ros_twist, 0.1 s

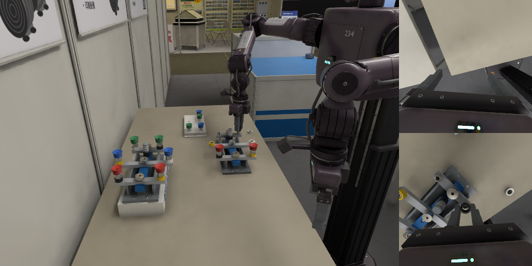R 371 -263 91, 0 0 -100, -75 -66 0, 23. L 436 382 191, 0 0 -100, -52 -86 0, 110. Base. Camera 798 792 609, -20 -88 -44, -97 23 -2

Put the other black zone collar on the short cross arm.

right_twist: {linear: {x: -0.006, y: 0.004, z: -0.028}, angular: {x: 0.00, y: 0.00, z: 0.00}}
right_gripper: {position: 0.000}
left_twist: {linear: {x: 0.000, y: 0.000, z: 0.000}, angular: {x: 0.00, y: 0.00, z: 0.00}}
left_gripper: {position: 0.110}
cmd_vel: {linear: {x: 0.000, y: 0.000}, angular: {z: 0.00}}
